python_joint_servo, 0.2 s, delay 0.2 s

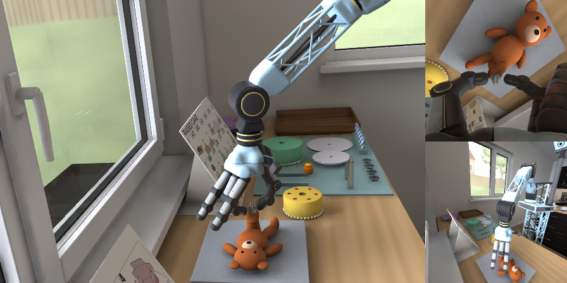R joints -41 59 0 70 1 49 -22, 699 556 883, 2 3 -100, 47 88 4, 29, tips 0 -27 158, 30 123 159, 0 25 160, -30 124 157. Torso joints 558. Camera 235 1447 1398, 51 -81 -31, -86 -51 -9
arm.servo_j([-0.713, 1.033, 0.001, 1.216, 0.013, 0.854, -0.379])
arm.gripper.move(0.029)
arm.move_thumb(0.000, -0.027, 0.158)
arm.move_index(0.030, 0.123, 0.159)
arm.move_middle(0.000, 0.025, 0.160)
arm.move_ring(-0.030, 0.124, 0.157)
torso.move(0.558)

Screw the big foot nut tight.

arm.servo_j([-0.608, 1.048, 0.183, 1.200, -0.164, 0.887, -1.058])
arm.move_index(0.030, 0.125, 0.157)
